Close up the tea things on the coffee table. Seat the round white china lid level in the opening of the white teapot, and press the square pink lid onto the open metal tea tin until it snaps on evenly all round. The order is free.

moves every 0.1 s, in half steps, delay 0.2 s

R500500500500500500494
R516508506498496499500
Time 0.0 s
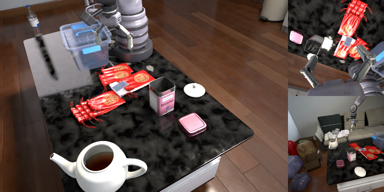C542 R474583402500600500405500532092

R540520512496492499485
R565532522493484500500
R583540527489474498486
R589544528485468497500
R589544528485466497487
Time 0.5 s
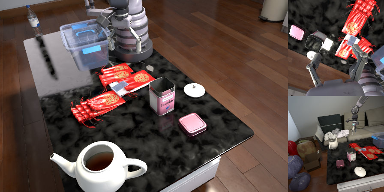C542 R487589406501600495402502521073

R585542528485466497500
R580540524485466497488
R577538525484466499500
R575538524484466499488
R577538522485464497500
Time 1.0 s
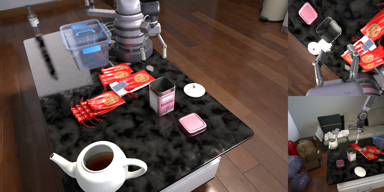C542 R511601414507598480401504486052

R578538523485464497489
R575538524485468497500
R571540523488470497500
R569544522488470497500
R569560522488470497500
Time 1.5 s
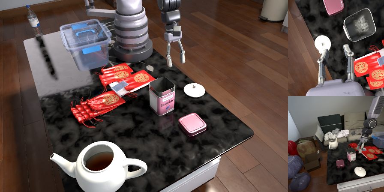C542 R531612419516594471410502457038

R563574520488472497500
R549572516492478497500
R534556511495486497500
R517530504
R506510502
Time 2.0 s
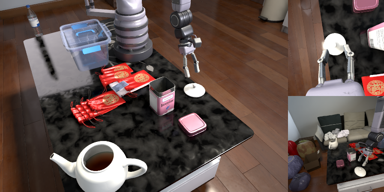C542 R543627423524592468420500441038

R500500500500500500500
hold
R501502498
R506514492
R509528489
R508536491
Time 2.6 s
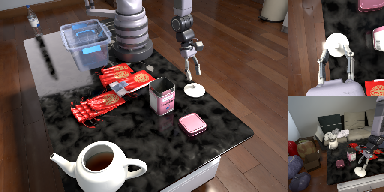C542 R544629423525591468420500440038

R506538494
R501532498
R500522500
R500512500
hold
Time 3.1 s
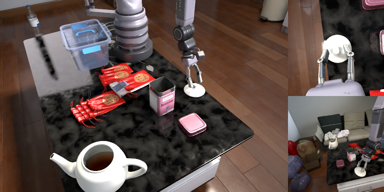C542 R546638422525591468420500440038

hold
R498498499500500500470
hold
R500500500
hold
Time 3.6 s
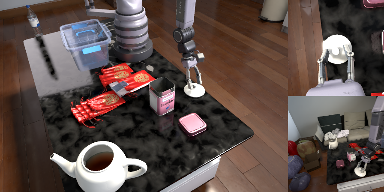C542 R546638421525591468420500440035

hold
hold
hold
hold
R494472494
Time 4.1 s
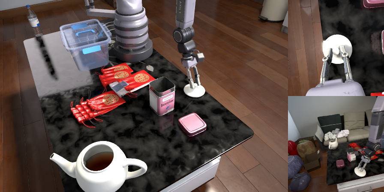C542 R546638422525591468420500440018

R490442486500502500500
R484414480500506500500
R479400477500512500500
R477392473501516498500
R473394468504516498500
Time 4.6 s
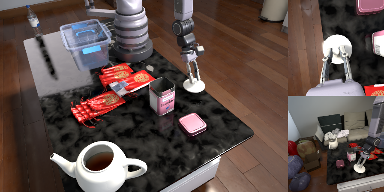C542 R543625418524591467418500442018

R464404457501520498500
R453416445500522500500
R443436431499524502500
R433458420499526502500
R427480415499526502500
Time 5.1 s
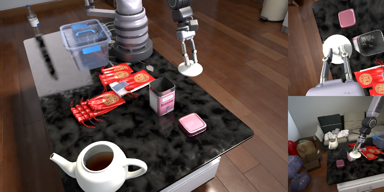C542 R532599405518592464408502460018

R423496413499526502500
R424504411499528502500
R426506412499528502500
R425506414499528502500
R425506414499528502500
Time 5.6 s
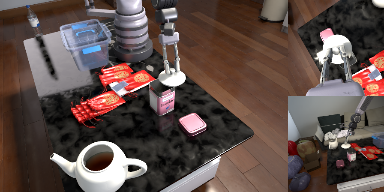C542 R514597385508592461402501481018

R424506411499528502500
R424506411500526500500
R425506414500524500500
R427506415500524500500
R426506412497522501500
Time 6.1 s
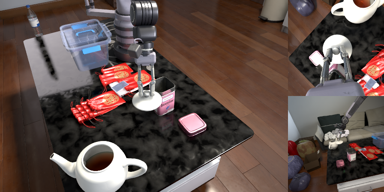C542 R494598362498592460400500506018

R426506412497520501500
R426506412499518502500
R429506415500516500500
R441504430498512499500
R454502446497508501500
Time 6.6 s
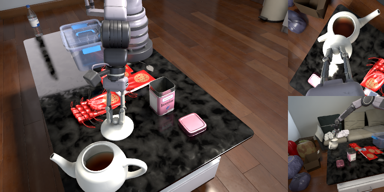C542 R474600339490592461403499524018

R474498466
R490498486
hold
hold
hold
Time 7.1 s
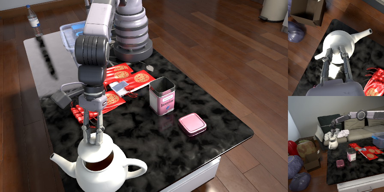C542 R466601330488591461404500529018

hold
hold
R503498499
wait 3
R497512501
R496526499501500498500
R496530499
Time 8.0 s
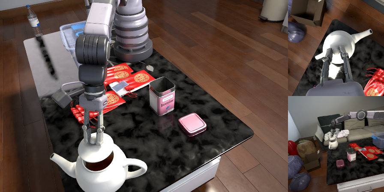C542 R466601330488591461404500529018

R498526499
R500522500
R500520500
R500516500
R500514500
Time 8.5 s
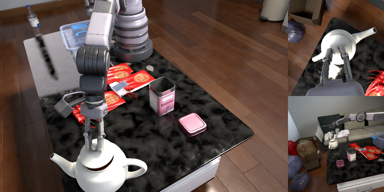C542 R466608330488592462404500529018

R500512500
R500510500
hold
hold
R500502500500500500515
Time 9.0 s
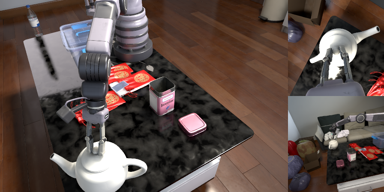C542 R466611330488592461404500529018

hold
hold
hold
hold
hold
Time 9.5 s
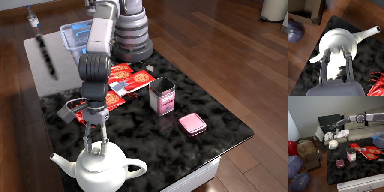C542 R466611330488592461404500529034

R500500500
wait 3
R515480510
R533464522501502498512
R560472540505510496500
R580498553509518494521
R592514561510526492500
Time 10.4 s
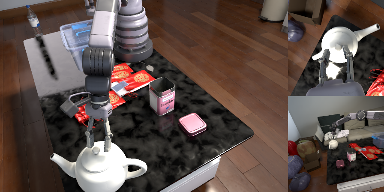C542 R472607334489592463405501532041

R592522561511530491518
R590524560514532490500
R588524559514532490517
R587524560515534488500
R587522558513534487515
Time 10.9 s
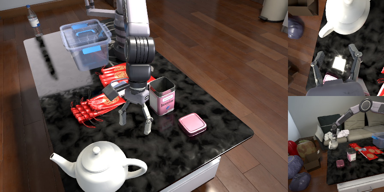C542 R496612350488596476417504556071

R585524556513534487500
R585528556515534488512
R585536556515532488500
R583544555514530490500
R578556552511528491500
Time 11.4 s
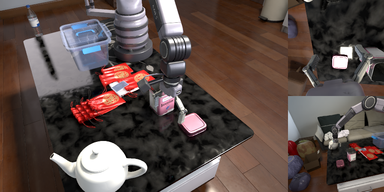C542 R517618363493599490436503577091

R570564547510526492500
R555564537507518493500
R537554524505510496500
R518530512502504497500
R507510504501502498500
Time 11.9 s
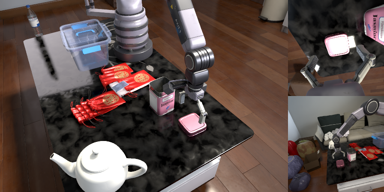C542 R536634376500600500455500589092

hold
hold
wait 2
R498500499
R497500501
R497500501
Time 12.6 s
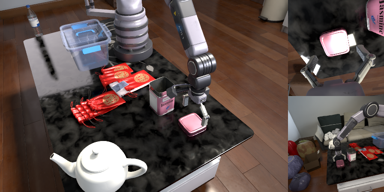C542 R536636376500600500456500590092

hold
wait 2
R501516498
R501534496
R499544497500502500500
R501544498
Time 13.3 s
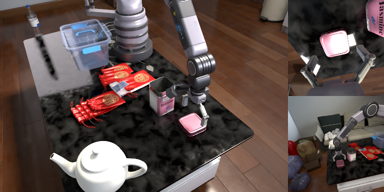C542 R536638376500600501456500590092

R500536500
R500526500
R500514500
hold
hold
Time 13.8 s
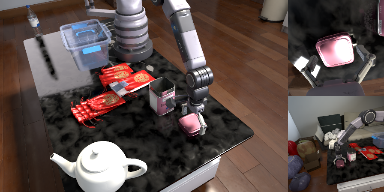C542 R536647376500600501457500590092

R500498500498500499475
hold
hold
hold
hold
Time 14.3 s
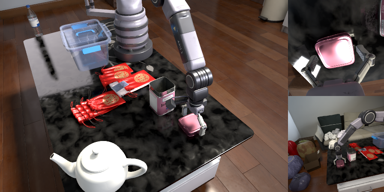C542 R536647376501600500457501590085

hold
hold
hold
R500474500
R500444500
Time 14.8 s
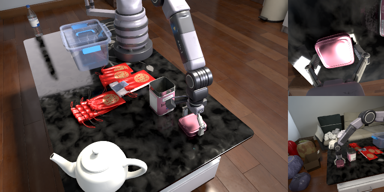C542 R536647376501600500457501590081

R500414500499498502500
R499398502501496503500
R497390505502494501500
R488392511500494500500
R471400526500494500500
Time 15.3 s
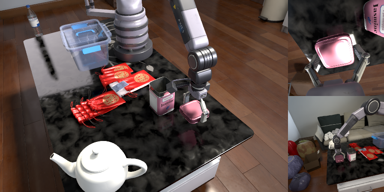C542 R536625376500600500454500589081

R453416538500494500500
R437446552500494500500
R429478561500494500500
R438508553
R458524537502498501500
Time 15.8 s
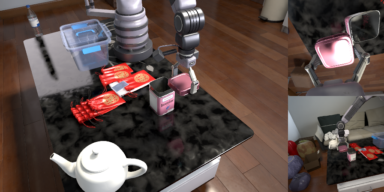C542 R523607387500600499449501586081

R479520520502498501500
hold
hold
hold
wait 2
R501502498
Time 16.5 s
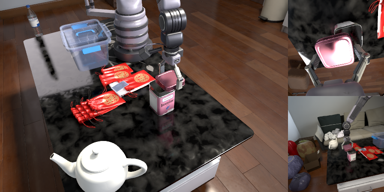C542 R517611392500600500448500586081

hold
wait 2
R489502519503500509500
R480508537506502521500
R480516537506502523500
R484524528506500521500
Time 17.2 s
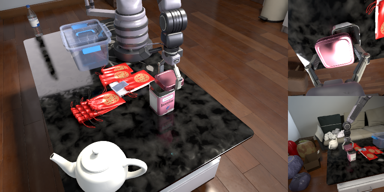C542 R515612397491600502449493586081

R489528517504500512500
R494524508
R496516502
R496510499
R493504500
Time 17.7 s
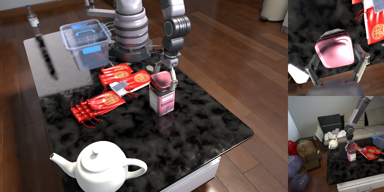C542 R513617400484599504450488586081

R491502503
R493502503498500499500
R494504501498500496500
R497506501498500489500
R497508501497500483500
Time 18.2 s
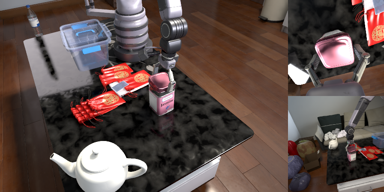C542 R511619400486599503450490586081

R500510500494500479500
R500510500496500481500
R500506500497500486500
hold
hold
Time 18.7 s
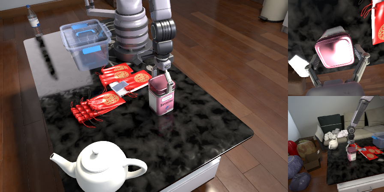C542 R511621400500600500449500586081

hold
R500504500
R503508499
R503510499
R500506500500500500511
hold
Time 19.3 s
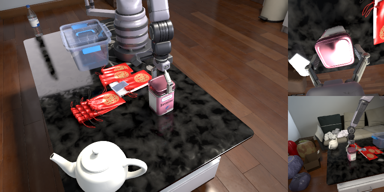C542 R511622400501600500449500586081

hold
hold
R500498500
R500478500
R500460500500500500482
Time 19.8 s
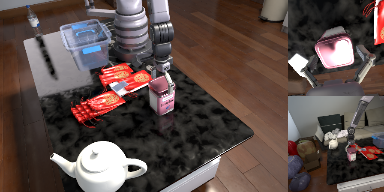C542 R511622400501600500449500586092

R500460500
R501474498500500500463
hold
R501498498500500500464
R500506500
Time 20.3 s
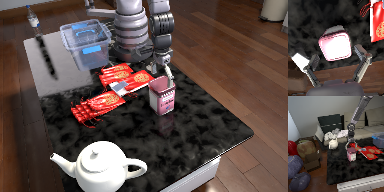C542 R511615400501600500449501586074

R500512500
R500518500
R500520500
R500520500
R499524502
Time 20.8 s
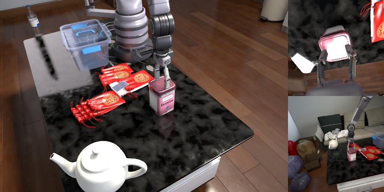C542 R511617400501600500449501586047

R499524502
R499524502
hold
R499524502500500500495
hold
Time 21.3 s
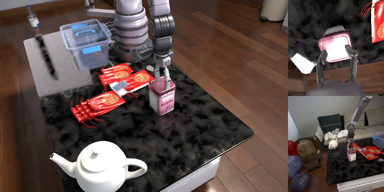C542 R511617400501600500449500586049

hold
hold
hold
R499510502500500500510
R499492502500500500503
R499468502
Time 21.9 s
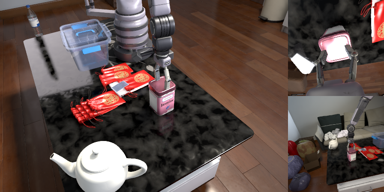C542 R511617400500600500449500586048

R498442503
R494420516
R491410528
R491422532
R492444531500500500503
